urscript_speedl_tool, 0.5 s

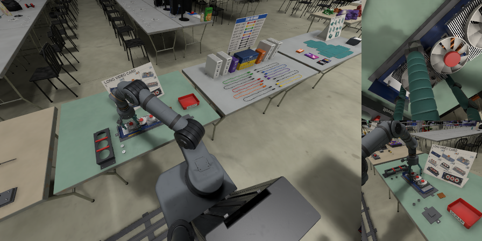R -358 768 519, 0 100 0, 88 0 47, 113. Base. Camera 799, 0 81 59, 100 0 0

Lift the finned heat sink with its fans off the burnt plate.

speedl(in_tool([0.000, 0.000, -0.015, 0.00, 0.00, 0.00]), a=5)
rq_move(76)
set_base([0.000, 0.000, 0.000])
